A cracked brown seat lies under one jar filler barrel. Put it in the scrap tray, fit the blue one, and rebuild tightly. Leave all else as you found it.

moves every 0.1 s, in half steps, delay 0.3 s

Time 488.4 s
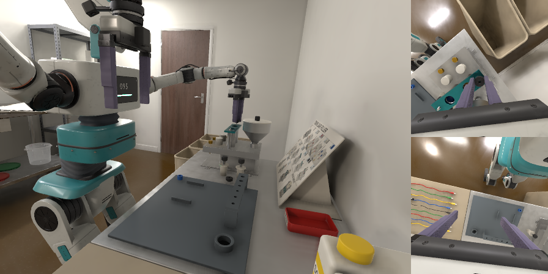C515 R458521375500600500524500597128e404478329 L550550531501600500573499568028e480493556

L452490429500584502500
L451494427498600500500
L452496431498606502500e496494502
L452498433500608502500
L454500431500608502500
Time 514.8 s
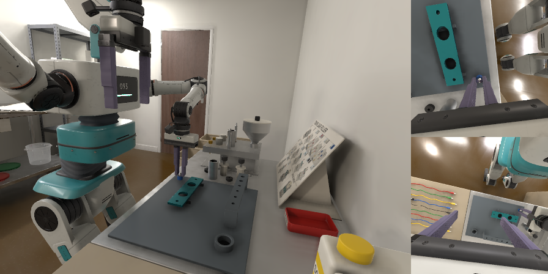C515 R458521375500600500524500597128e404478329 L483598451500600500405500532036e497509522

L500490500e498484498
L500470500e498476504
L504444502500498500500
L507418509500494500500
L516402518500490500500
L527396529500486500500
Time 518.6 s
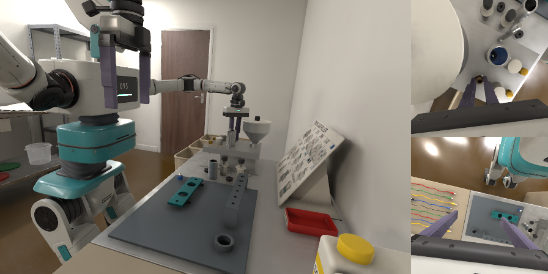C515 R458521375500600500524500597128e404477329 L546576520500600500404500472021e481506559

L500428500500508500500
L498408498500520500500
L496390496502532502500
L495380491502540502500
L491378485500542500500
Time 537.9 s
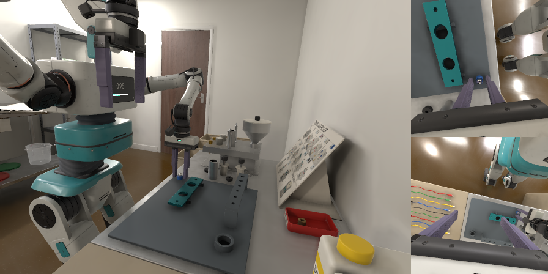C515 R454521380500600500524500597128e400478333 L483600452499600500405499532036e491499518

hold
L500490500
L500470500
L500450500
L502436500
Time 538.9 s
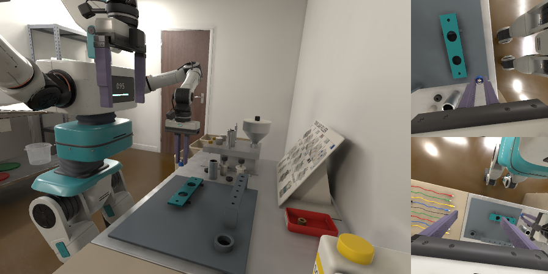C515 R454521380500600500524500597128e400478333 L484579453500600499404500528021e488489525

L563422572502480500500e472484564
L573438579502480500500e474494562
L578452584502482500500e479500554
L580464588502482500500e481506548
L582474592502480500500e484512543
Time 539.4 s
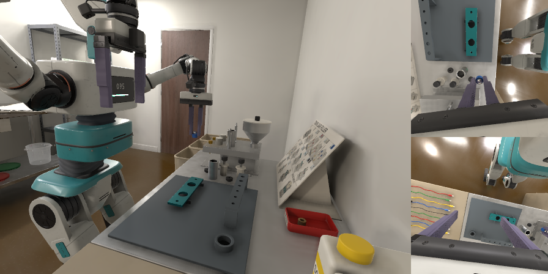C515 R454521380500600500524500597128e400478333 L500555470500600500401500511021e480482543

L583484594502480498500e487514535
L585490594502480498500e492512523
L586496592502480498500e497514516
L586504592502482498500e501516508
L582524590502482498500e508520503
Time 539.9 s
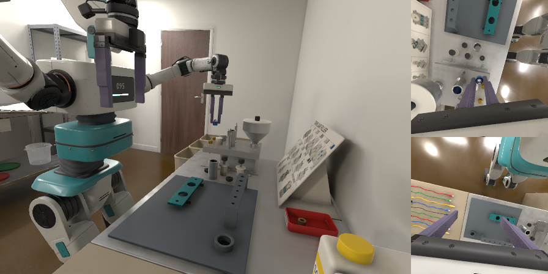C515 R454521380500600500524500597128e400478333 L523548495499600500400499493021e476485554

L575550581502480498500
L560574564502484498500
L540592542502488498500
L522586522
L509564507500496498500
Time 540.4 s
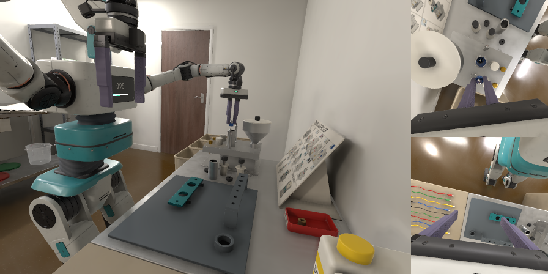C515 R454521380500600500524500597128e400478333 L543557518499600500403499476021e479492554

L502538500
L500516500500500498500
hold
hold
hold
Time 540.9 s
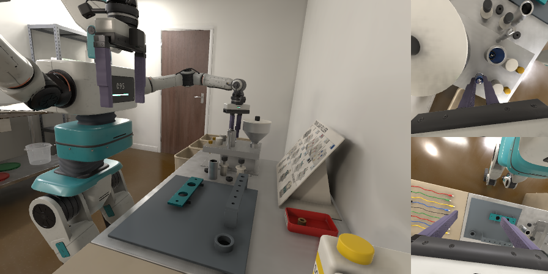C515 R454521380500600500524500597128e400478333 L546572521500600500404500472021e480498555

hold
L500500498
hold
L500500498
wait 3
L500508500
L500516500
L500518500
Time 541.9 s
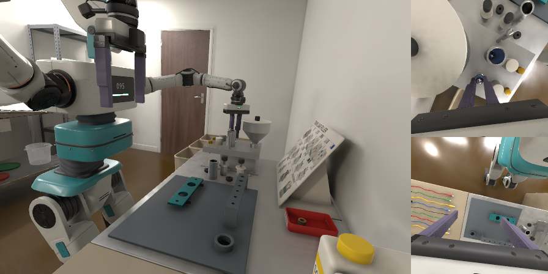C515 R454521380500600500524500597128e400478333 L546572520500600500404500472021e480498555

L500516500
hold
hold
hold
L500502500500500500537
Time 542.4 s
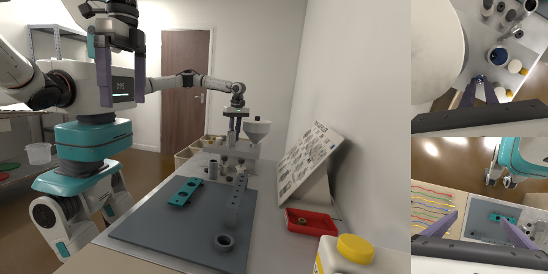C515 R454521380500600500524500597128e400478333 L546576520500600500404500472021e480500555

hold
hold
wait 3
L498488500
L498468498
L483450486500504500500e490472503
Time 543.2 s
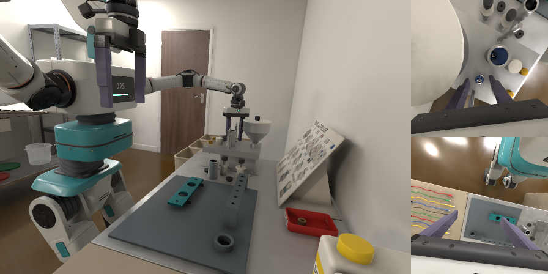C515 R454521380500600500524500597128e400478333 L546576520500600500404500472058e480500555

L457442466500510500500
L425452461500516500500
L399472464500522500500
L382490469500524502500
L377498466500526502500
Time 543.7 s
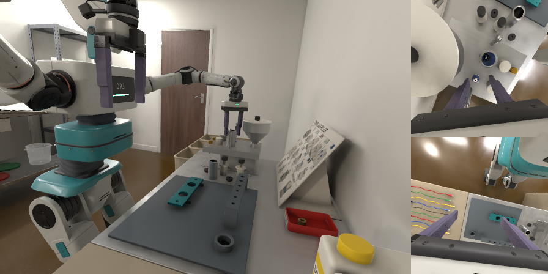C515 R454521380500600500524500597128e400478333 L539565515500600500403500478058e476494559

L394504448500526502500e480494520
L427508423500524504500e512480479
L471510401500524504500
L515514387500524502500
L541518383498526502500
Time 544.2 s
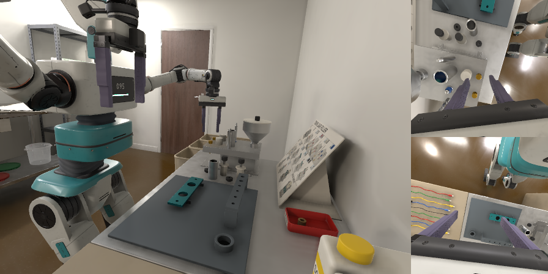C515 R454521380500600500524500597128e400478333 L510563504501600500400501501058e470492566

L549524384498526502500
L540536395498522500500
L523552410498518498500e534520415
L508558436498512498500e522520442
L501552468
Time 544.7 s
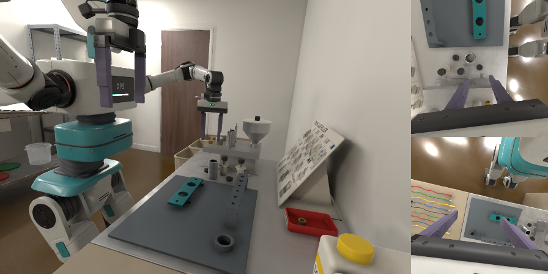C515 R454521380500600500524500597128e400478333 L516568473499600501403499524058e486491538

L501534490
L500514500
L500504500498502500500
hold
L502500500500500500500
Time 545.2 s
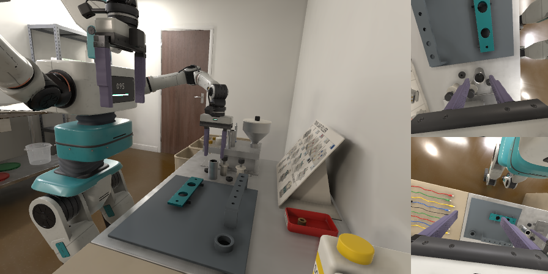C515 R454521380500600500524500597128e400478333 L517580462500600501405500531058e489496529

hold
L500506500
L500520502500498500500
L500532502
L500538500
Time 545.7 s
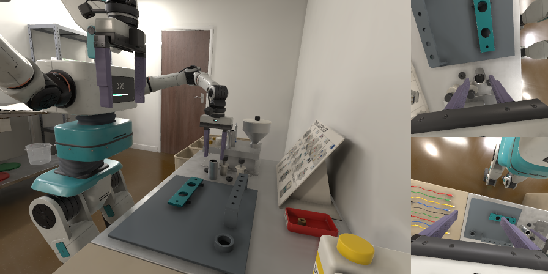C515 R454521380500600500524500597128e400478333 L517581462500600500405500532058e489496529

L500538500
L500532500
L500522500
L500510500
hold
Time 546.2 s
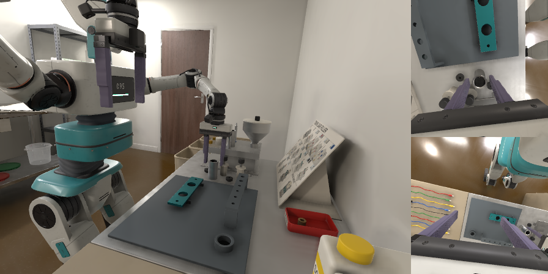C515 R454521380500600500524500597128e400478333 L517590462500600500405500531058e490501529

hold
L500500500500500500460
L500500500500500500460
L500500500500500500460
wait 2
L500500500500500500460
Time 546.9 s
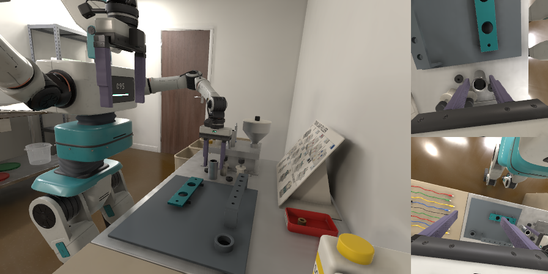C515 R454521380500600500524500597128e400478333 L517592462500600500405500531058e490501528

L500496500500500500490
L500480500500500500490
L500458500500500500490
L500438500
L502424500500498500500
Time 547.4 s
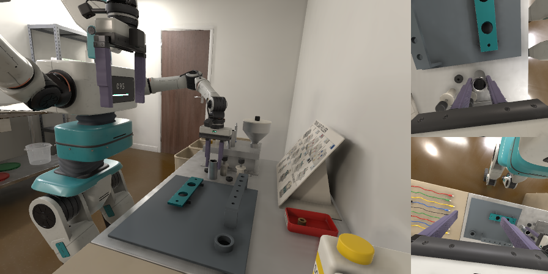C515 R454521380500600500524500597128e400478333 L517591462500600500405500531041e490501529

L504404502500492500500e485452507
L505386507500486500500e481444508
L507378515500482500500e477444512
L510378523500480500500
L519380536500480500500
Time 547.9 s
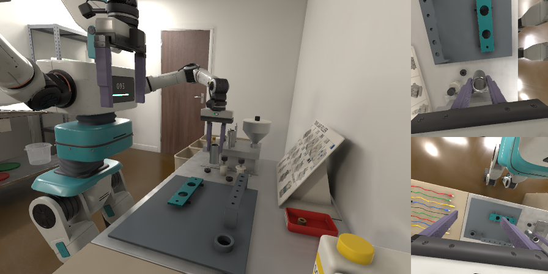C515 R454521380500600500524500597128e400477333 L518567463500600500403500525041e487490531

L525388551500480500500
L532404567500478498500
L540424582500478498500
L549450597500480500500
L552474607502480500500e487502533
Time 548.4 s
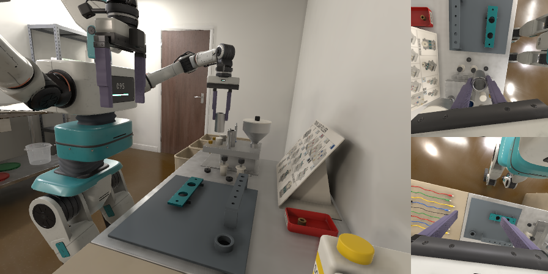C515 R454521380500600500524500597128e400478333 L523537475500600500400500506041e481479536

L554498612502478500500e491508533
L554514610502478500500e495518532
L552538603500480498500e499526532
L545560593502480498500e501532530
L534576567502484500500e504536524
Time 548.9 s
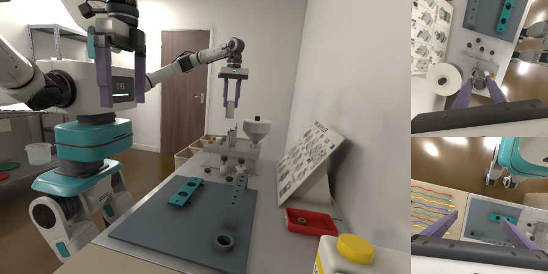C515 R454521380500600500524500597128e400478333 L538531504499600499401499485041e478481545

L520584540500490500500e504536522
L510570519500494498500
L503546506
L500520500
hold
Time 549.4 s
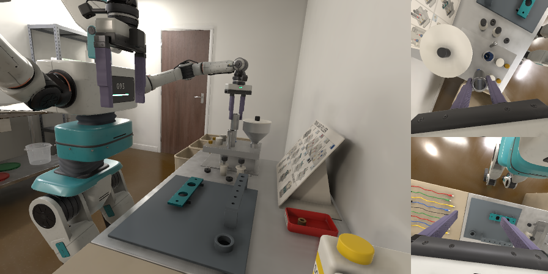C515 R454521380500600500524500597128e400478333 L546551520500600500404500473041e479490553

hold
hold
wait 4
L498510500
L498522500
L498528500
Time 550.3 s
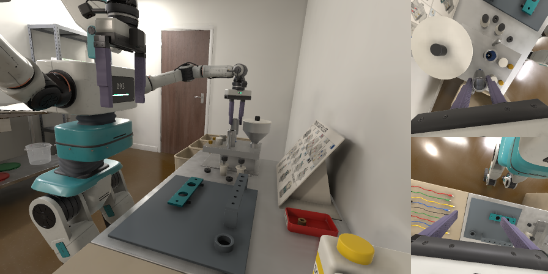C515 R454521380500600500524500597128e400478333 L546554520500600500404500472041e479492553

L500526500
L500524500
L498522500
L498520500
L500518500
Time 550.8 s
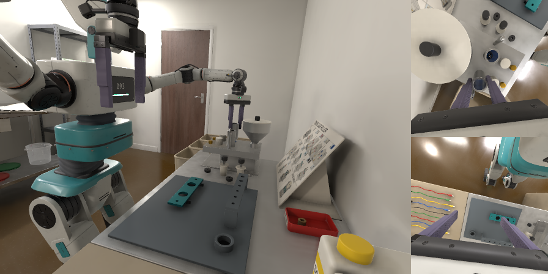C515 R454521380500600500524500597128e400478333 L546561520500600500404500473041e479494554

L500510500
hold
hold
L500500500500500500521
hold
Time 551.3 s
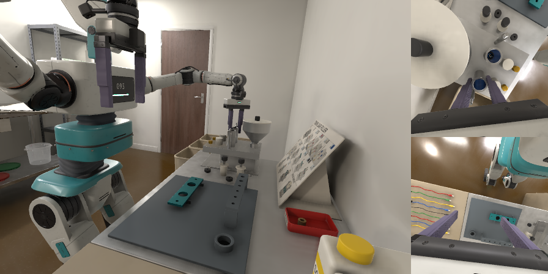C515 R454521380500600500524500597128e400478333 L546566520500600500404500472041e479496555

hold
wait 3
L500496500
L500480500
L498460498
L491448487
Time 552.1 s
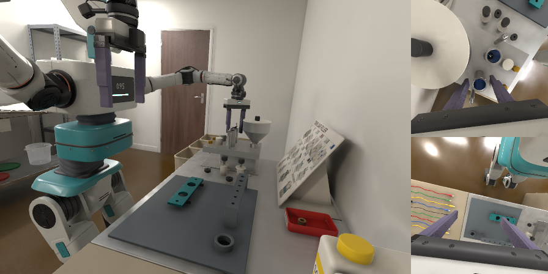C515 R454521380500600500524500597128e400478333 L546565520500600500404500472062e480496555

L481446472500502500500
L455456448500506500500e488470501
L429468425500510502500e483470506
L409480419500516502500
L401488422500518500500
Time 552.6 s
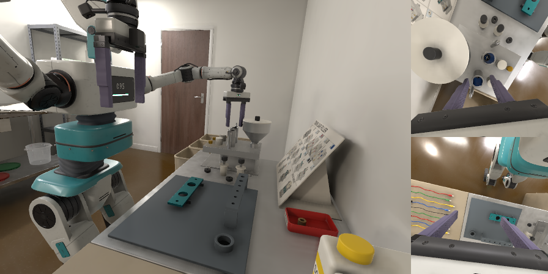C515 R454521380500600500524500597128e400478333 L543554516500600500404500474062e478490555

L401494422500518500500
L403496417500520502500
L417498404500520504500e512476463
L432502391500518502500e522472440
L451508383498520502500e530480418
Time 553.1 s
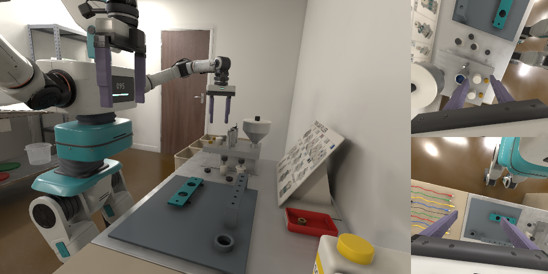C515 R454521380500600500524500597128e400478333 L517549494501600500401501489062e475485555

L467518378498520502500e535490405
L481528378498520502500e536500395
L487540378498520502500e532512393
L489558386498518500500e526524398
L485574400498518500500e521534408
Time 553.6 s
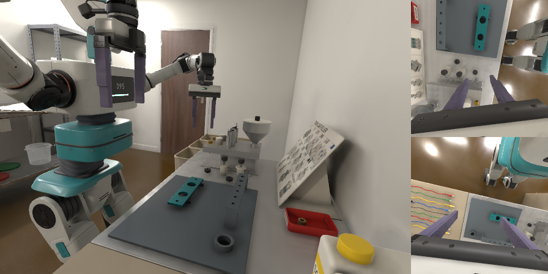C515 R454521380500600500524500597128e400477333 L502552463500600501400500508062e483480532

L483594420498520500500e519544423
L484608440498520500500
L487610463498514500500
L492604479498510498500
L497580490
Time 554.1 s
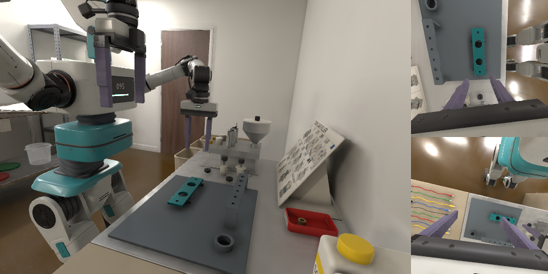C515 R454521380500600500524500597128e400477333 L498572437499600501403499526062e488490507

L500552496
L500526500498500500500
hold
hold
hold
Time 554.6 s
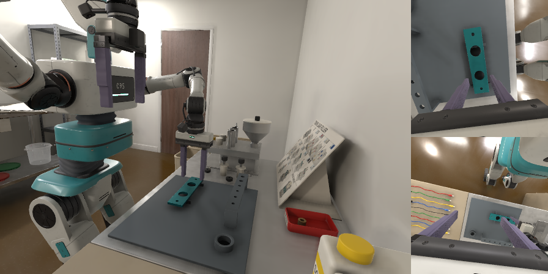C515 R454521380500600500524500597128e400478333 L496593432500600501405500532062e490500502

hold
hold
hold
L500502500
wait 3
L500512500
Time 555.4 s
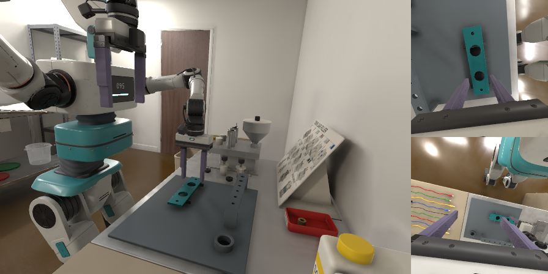C515 R454521380500600500524500597128e400478333 L496594433500600500405500532062e490501503

L500522502
L500526502
L500522500
L500512500
hold
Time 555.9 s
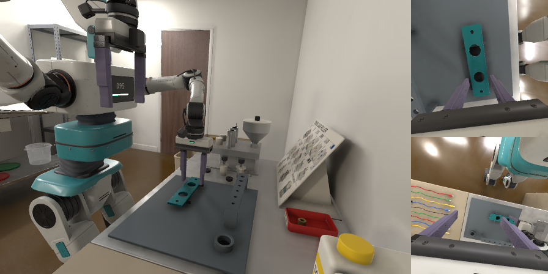C515 R454521380500600500524500597128e400478333 L496597433500600500405500532062e491503502

L500500500
hold
L500500500500500500460
L500500500500500500460
L500500500500500500460
hold
L500500500500500500460
L500500500500500500490
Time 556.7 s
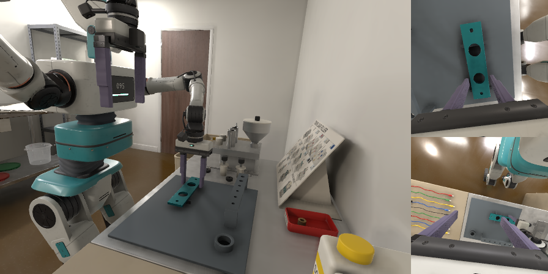C515 R454521380500600500524500597128e400478333 L496599433500600500405500532052e491504502

L500496500500500500490
L500480500500500500490
L500460500
L500442500
L502428502e493460513
L505408509e490450523
L510390517e487444531
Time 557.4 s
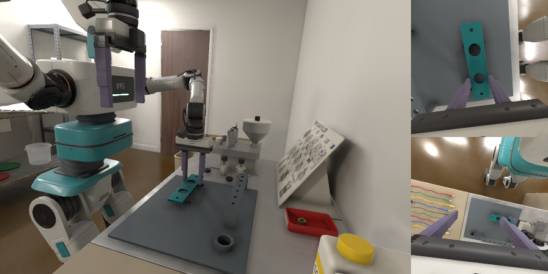C515 R454521380500600500524500597128e400478333 L496593433500600500405500532052e490500504

L519386534e486448543
L528392549e485454553
L536406566
L545420581
L551440593
